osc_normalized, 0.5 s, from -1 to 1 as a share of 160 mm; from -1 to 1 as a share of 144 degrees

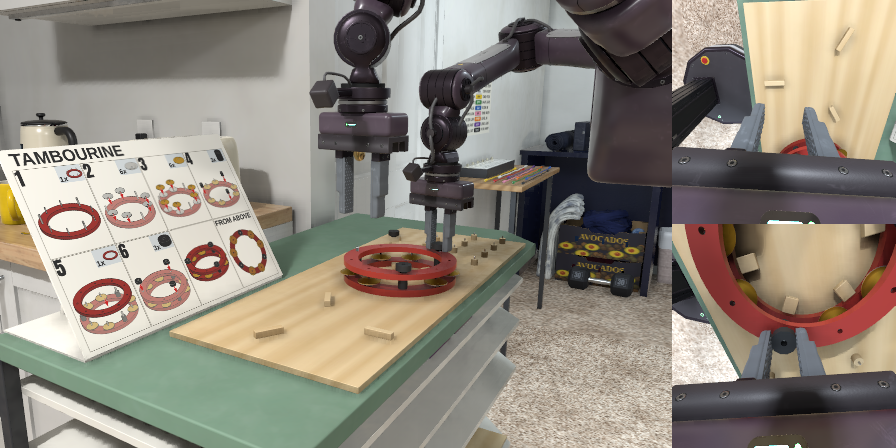R 404 -101 65, 0 0 -100, 98 -17 0, 24. L 381 244 195, 0 0 -100, 99 -12 0, 40. Base. Camera 24 887 334, 51 -83 -22, -85 -52 0

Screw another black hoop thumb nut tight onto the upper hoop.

[0.001, 0.000, -0.007, 0.003, 0.001, -0.418, 0.70, 0.000, 0.000, 0.000, 0.000, 0.000, 0.000, 0.28, 0.000, 0.000, 0.000]
